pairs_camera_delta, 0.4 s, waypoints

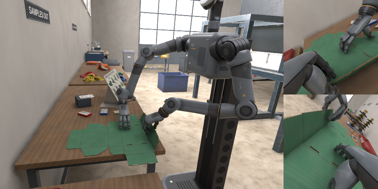R -113 206 1223, -5 96 28, 18 29 -94, 96, tips 17 -37 106, 32 130 106, 6 132 107, -21 131 104. L 44 205 1056, -10 84 53, 98 1 18, 17, tips 17 -22 123, 24 -55 125, 6 -56 125, -13 -57 121. Base. Camera 563, 4 -95 -30

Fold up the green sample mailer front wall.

R: position x=+1 y=+9 z=+5 rotation rx=+0.6 ry=-0.7 rz=-0.6 thumb thumb_x=-3 thumb_y=+2 thumb_z=+1 index index_x=+0 index_y=-1 index_z=+1 middle middle_x=+0 middle_y=-11 middle_z=+6 ring ring_x=+0 ring_y=+0 ring_z=+0 | L: position x=-1 y=+2 z=+1 rotation rx=+0.2 ry=+0.5 rz=+0.0 grip=-17 thumb thumb_x=+0 thumb_y=-11 thumb_z=-1 index index_x=-1 index_y=+6 index_z=-2 middle middle_x=+0 middle_y=+5 middle_z=-1 ring ring_x=+0 ring_y=+5 ring_z=+0 | base forward=+0 left=+0 turn_left=+0.0
